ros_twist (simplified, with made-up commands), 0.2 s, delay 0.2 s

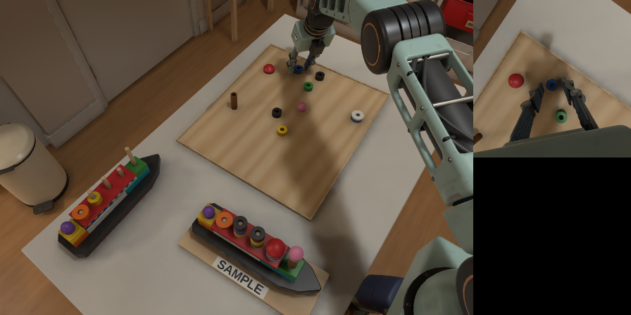R 580 -530 37, 23 -17 -96, -61 -80 0, 44. Base. Camera 218 230 767, 35 -42 -83, -79 -61 -2

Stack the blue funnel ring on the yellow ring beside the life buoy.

twist: {linear: {x: 0.000, y: 0.000, z: 0.000}, angular: {x: 0.00, y: 0.00, z: 0.00}}
gripper: {position: 0.044}
cmd_vel: {linear: {x: 0.000, y: 0.000}, angular: {z: 0.00}}
